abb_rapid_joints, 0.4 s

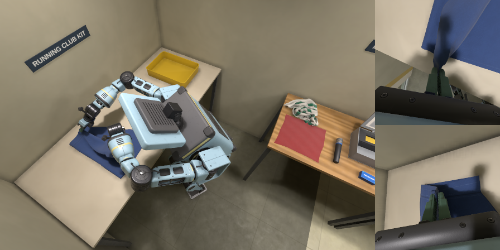R joints 130 63 -109 89 67 -44 88, 675 -443 80, 67 -4 -74, -57 -67 -47, 6. L joints 137 -6 -92 83 -82 99 -141, 454 -79 161, 12 19 -97, -74 -64 -22, 4. Torso joints 343. Base. Camera 322 522 1204, -25 -50 -83, -90 45 0
T_ROB_R: MoveAbsJ [130.3,62.6,-109.2,89.1,66.5,-44.2,88.1], vmax, fine, tool0;
T_ROB_R: g_MoveTo 6.2;
T_ROB_L: MoveAbsJ [137.1,-5.6,-91.7,83.0,-81.7,99.3,-141.0], vmax, fine, tool0;
T_ROB_L: g_MoveTo 3.8;
Set_torso [342.8];
Set_base [0.0,0.0,0.0];

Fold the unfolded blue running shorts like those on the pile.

T_ROB_R: MoveAbsJ [130.4,62.7,-109.2,89.2,66.5,-44.3,88.2], vmax, fine, tool0;
T_ROB_R: g_MoveTo 6.9;
T_ROB_L: MoveAbsJ [137.1,-5.6,-91.7,83.0,-81.7,99.4,-140.9], vmax, fine, tool0;
T_ROB_L: g_MoveTo 0.0;
Set_base [-0.3,0.0,0.0];
